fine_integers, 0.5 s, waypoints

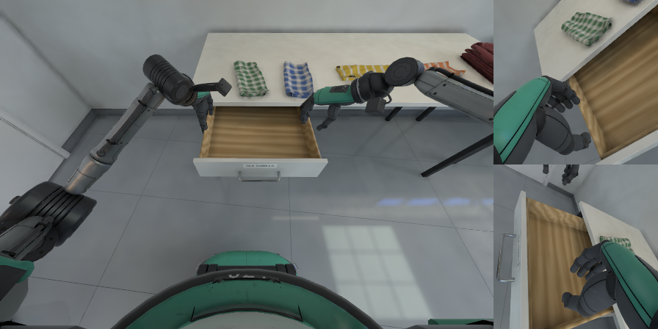R 526 -206 904, 6 8 -100, 54 83 10, 34, tips 15 22 124, 21 71 125, 4 71 125, -13 72 122, -28 74 109. L 548 126 902, 3 0 -100, -100 6 -3, 50, tips 15 -15 124, 21 -79 125, 4 -80 125, -13 -80 121, -27 -82 109. Base. Head 0 49. Camera 138 0 1265, 54 0 -84, 0 -100 0
52565,-20551,90438,8877,29786,1447,3445,1544,2164,12405,2091,7093,12532,449,7125,12537,-1276,7171,12186,-2794,7432,10947,54801,12646,90214,-21408,22707,-292,4965,1472,-1474,12417,2113,-7898,12523,388,-7978,12540,-1264,-7977,12137,-2746,-8178,10909,0,0,0,-14,8511

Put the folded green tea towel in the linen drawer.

52547,-20547,90418,8887,29783,1448,3445,1542,2174,12406,2088,7097,12530,450,7140,12543,-1275,7178,12190,-2801,7445,10947,54793,12655,90220,-21403,22709,-294,4972,1466,-1443,12445,2110,-7917,12524,384,-7973,12544,-1267,-7958,12134,-2753,-8180,10908,1839,-336,0,-12,8511
